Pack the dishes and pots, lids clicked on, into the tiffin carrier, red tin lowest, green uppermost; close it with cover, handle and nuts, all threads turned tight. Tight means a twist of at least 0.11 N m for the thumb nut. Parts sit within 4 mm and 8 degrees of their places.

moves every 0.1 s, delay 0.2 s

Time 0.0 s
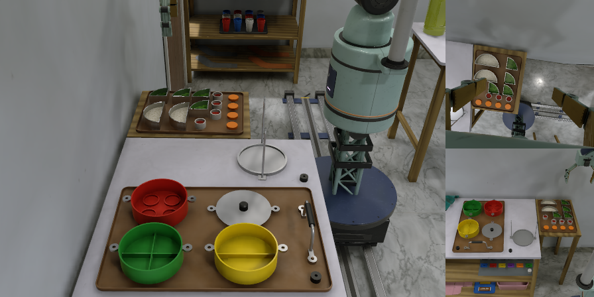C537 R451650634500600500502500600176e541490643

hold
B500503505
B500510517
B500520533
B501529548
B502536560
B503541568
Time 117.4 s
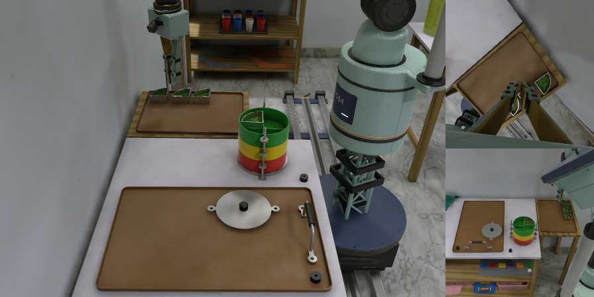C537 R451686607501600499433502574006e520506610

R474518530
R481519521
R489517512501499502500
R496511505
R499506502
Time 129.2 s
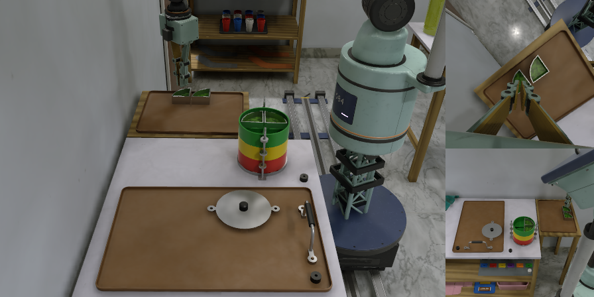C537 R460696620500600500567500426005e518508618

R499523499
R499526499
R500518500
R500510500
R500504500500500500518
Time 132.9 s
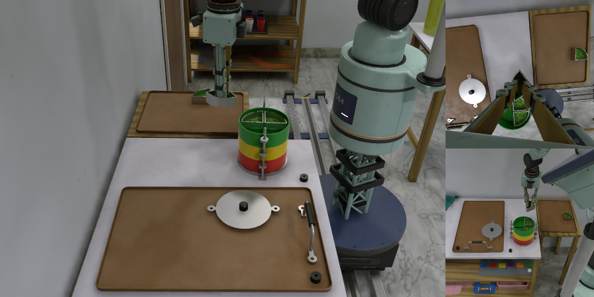C537 R499661538498600501520499598022e561483574

R541500478499470498500
R542500480499469498500
R542501481499470498500
R540503484499472498500
R536507487499475498500
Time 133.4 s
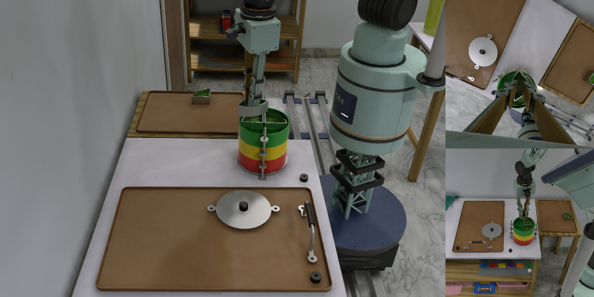C537 R523661524498600501459498591022e575479566

R525511491499482498500
R516513495499490498500
R507511498499495498500
R502506500
hold
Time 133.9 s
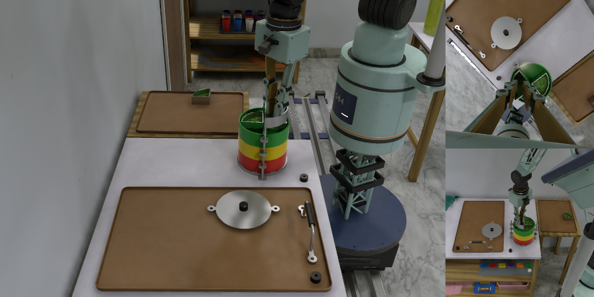C537 R535666520499600500434499575022e579479562

hold
hold
hold
hold
hold
hold
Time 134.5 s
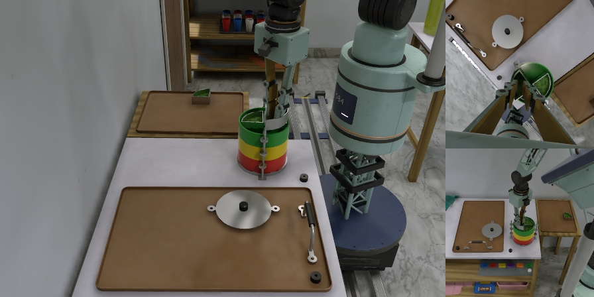C537 R535667520500600500434500575022e578480561

R501503501
R501507502
R500511501
R500513500
R501515498
R502515497
R502515498
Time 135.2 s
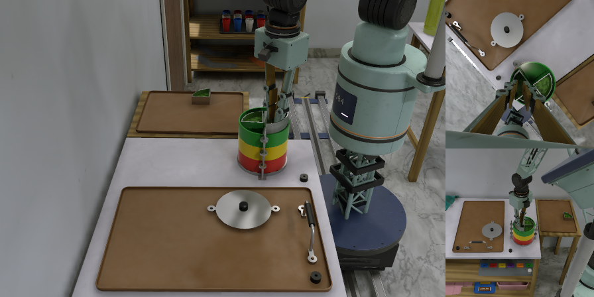C537 R535672521500600500434500575022e574483558

R501515499
R499513501
R499510502
R499505502
hold
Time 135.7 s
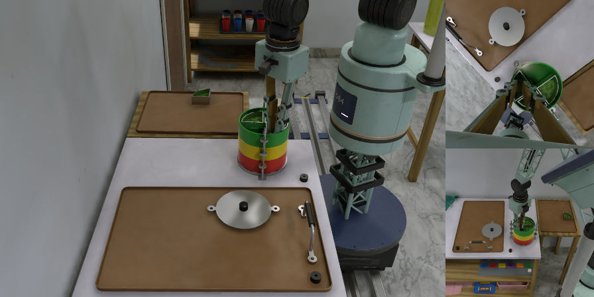C537 R535680520500600500434500575022e569487553

hold
R500500500500499500490
R500500500500500500490
R500500500500500500490
R500500500500500500490
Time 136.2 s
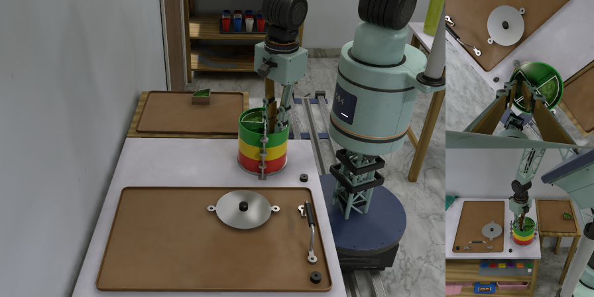C537 R535680520500600500433500575022e569487553

R500500500500500500495
hold
hold
hold
hold
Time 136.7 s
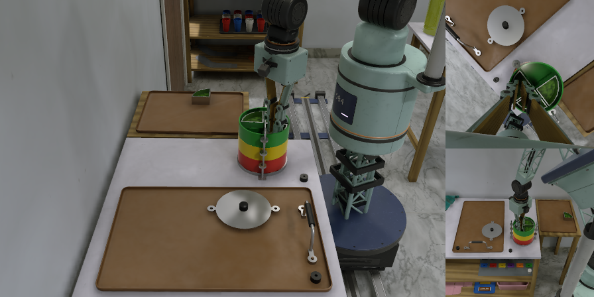C537 R535680520500600500434500575006e569487553

hold
R500488500
R499475502
R494467512
R486469524
R479477535
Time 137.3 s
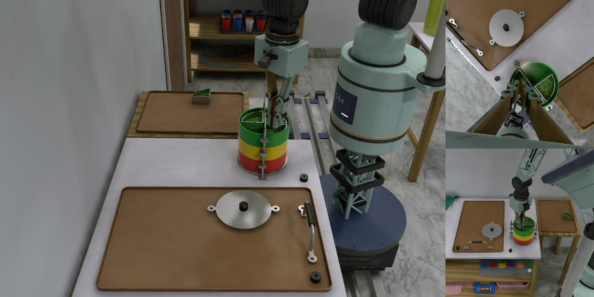C537 R534672522500600500434500575006e574482560

R476486542
R473494545
R473497547
R473499548
R474502547
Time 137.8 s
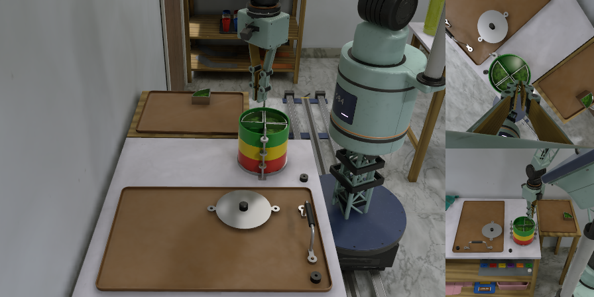C537 R522664544501600498434502575006e572478577

R474508546503499501500
R474515545
R475519544
R475519544
R475518544
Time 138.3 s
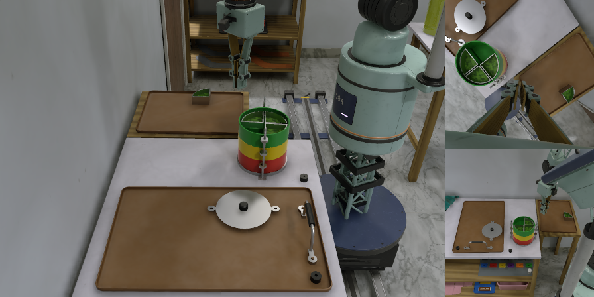C537 R509668565501600498433502574006e563479586

R475518545
R475518545
R474519545
R474519545
R475519544
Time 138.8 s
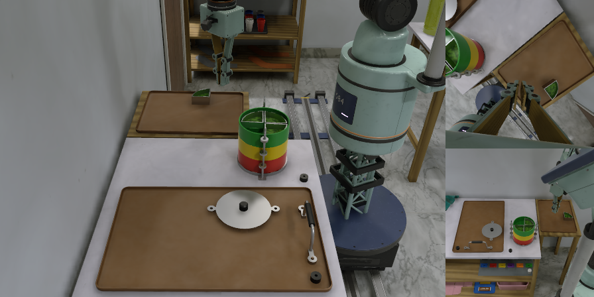C537 R495678591501600498433502574006e545488600

R475519544
R475519544
R478521540
R482522533
R487521522
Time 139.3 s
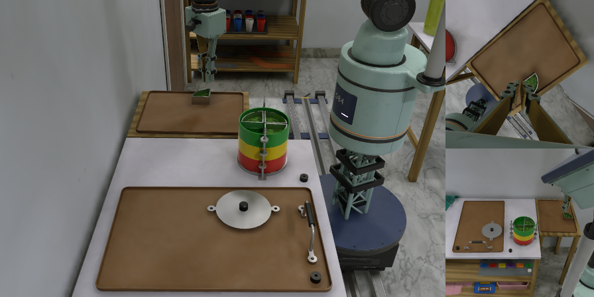C537 R482688613501600498433502574006e531497614

R493517512
R497511505
R499507502
hold
hold
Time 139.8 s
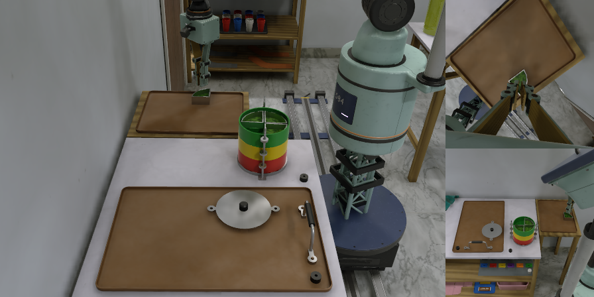C537 R478696620501600500433501574006e524502618

hold
hold
R500500500
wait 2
R501512500
R501523499
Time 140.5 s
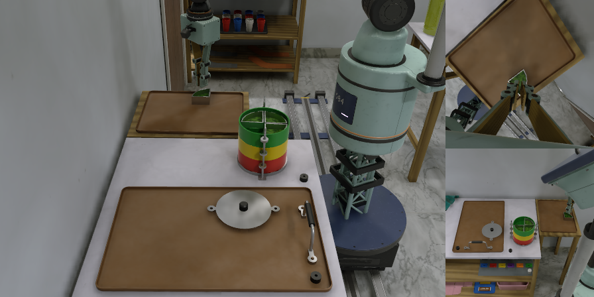C537 R478696620500600500433500574006e524502618

R500526499500499500500
R500519500
R500509500
R500504500500500500517
hold
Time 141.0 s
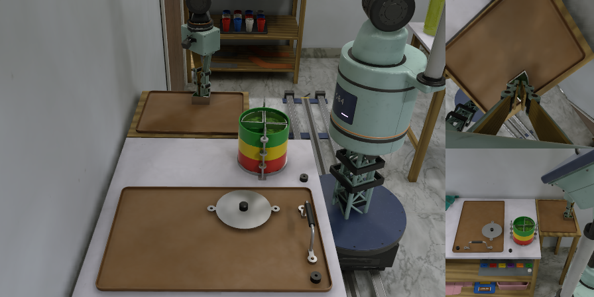C537 R479706619501600500432500574006e516510618

hold
hold
hold
hold
hold
R500487499
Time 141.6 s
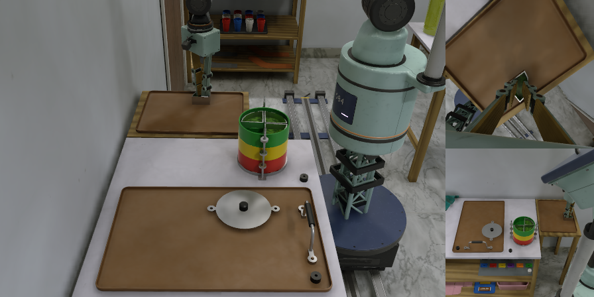C537 R479706619500600500432500574021e516510618

R502474495500498500500
R508466482500492500500
R512468469500486500500
R517471461500483500500
R518476460500482500500
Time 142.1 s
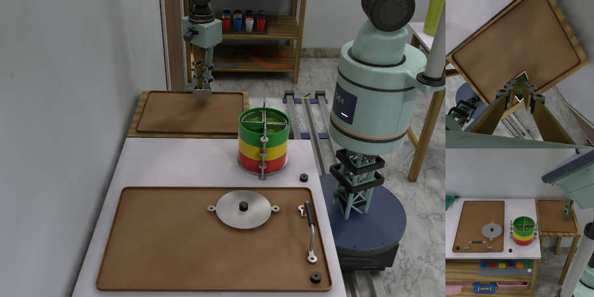C537 R480695614500600500427500568021e524503615

R517479459499481499500
R518480458499481498500
R518479458499481499500
R517480458499481499500
R518479458498481498500
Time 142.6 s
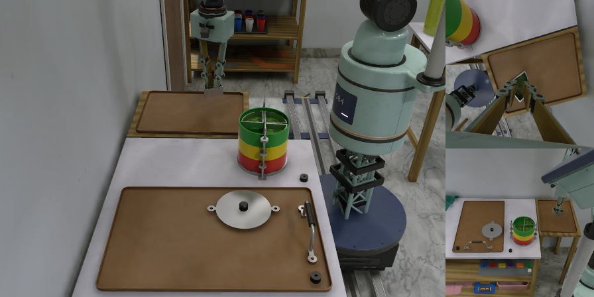C537 R490683593499600501408499540021e538492601

R518480458498481498500
R518479458498481499500
R518479458499481499500
R517479458499481499500
R518481458498481498500
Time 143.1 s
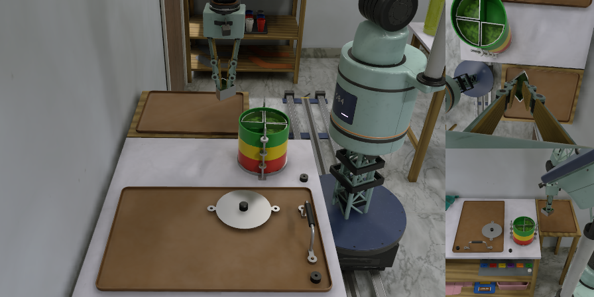C537 R500670568499600502400499502021e556483587

R518484458498481498500
R517489458498481499500
R517494458498482499500
R518497458498482499500
R517498458498481498500
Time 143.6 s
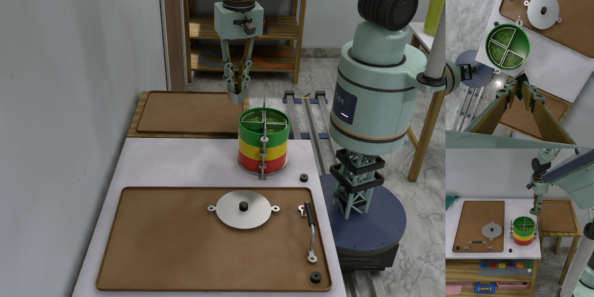C537 R509663548499600502404499471021e566480579

R517498458499481498500
R516501462498483499500
R515506465498485499500
R510510475498489499500
R506513484498493499500
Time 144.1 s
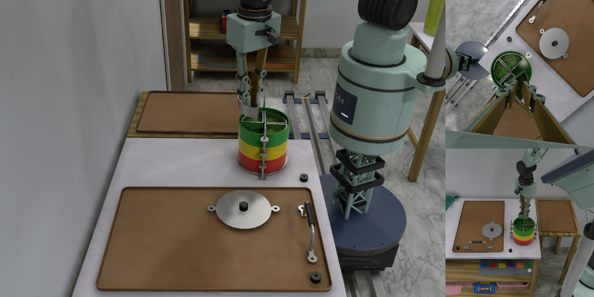C537 R518663526499600502421500439021e572481566

R503510494
R501506498
hold
hold
hold
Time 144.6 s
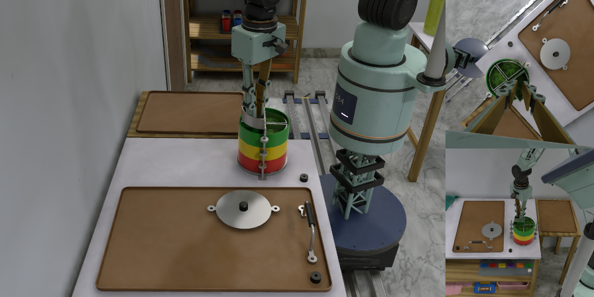C537 R520667521500600500425500434022e570483562

hold
hold
R500503500500499500500
R499507500
R499511500
R500513500
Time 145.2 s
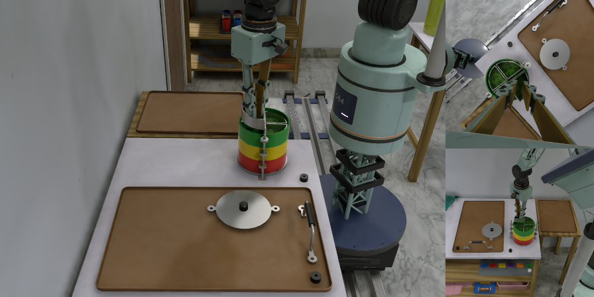C537 R520668521500600500425500434022e568484562

R499515499
R497515498
R498515498
R499515499
R501513501
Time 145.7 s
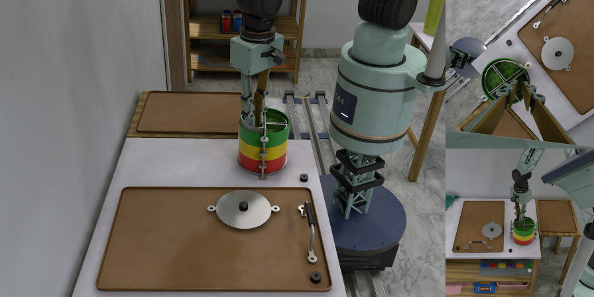C537 R519675521500600500425500434021e563488557

R501510502
R501505501
R501503501
hold
hold
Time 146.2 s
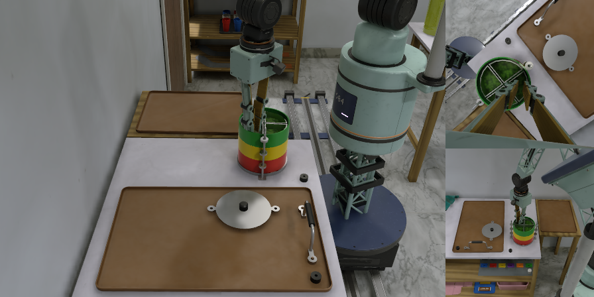C537 R519680521500600500425500434021e560490555

hold
R500500500500500500490
R500500500500500500490
R500500500500500500490
R499500500500500500495
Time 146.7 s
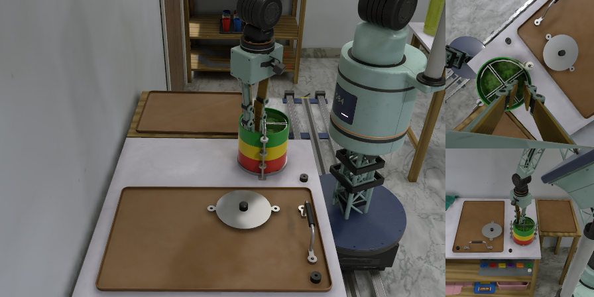C537 R520681521500600500425500434013e561490555

hold
R500500500
hold
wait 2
R500487500
R498473498
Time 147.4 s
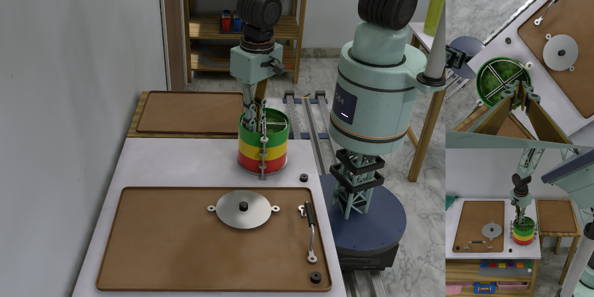C537 R520681521500600500425500434006e560490555

R491464491500504500500
R481466481501508499500
R473479469501512499500
R469495459500515500533
R473515454500516500500
